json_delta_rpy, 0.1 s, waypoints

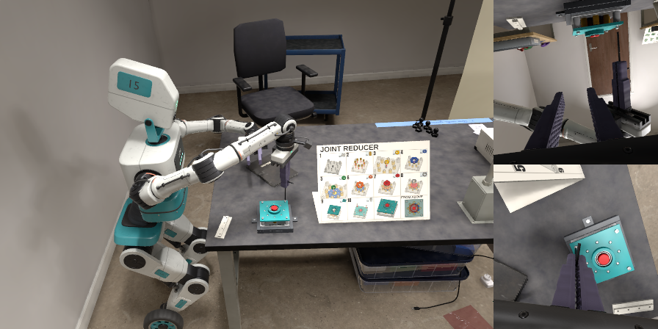R 572 -197 149, 0 1 -100, -55 -84 0, 3. L 461 -54 162, 0 -100 0, 100 0 0, 36. Base. Camera 451 -1253 990, -2 82 -57, 100 -2 -6

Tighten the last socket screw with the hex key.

{"right": {"position": {"x": -0.1, "y": -1.0, "z": -1.0}, "rotation": {"roll": -0.3, "pitch": -0.4, "yaw": 53.7}, "grip": 0.00}, "left": {"position": {"x": 0.2, "y": -0.8, "z": 0.3}, "rotation": {"roll": 0.2, "pitch": -0.1, "yaw": -0.3}}, "base": {"forward": -0.1, "left": -0.1, "turn_left": 0.0}}
